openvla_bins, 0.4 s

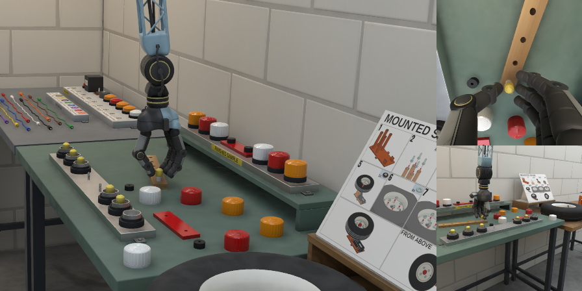R -163 62 1993, 0 97 26, 91 -11 41, 24, tips 0 -25 176, 30 22 178, 0 22 178, -30 22 178. Camera 1448, 5 -97 -24

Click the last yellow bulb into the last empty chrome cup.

129 124 128 128 131 129 23 128 130 127 128 125 127 128 125 127 128 125 127
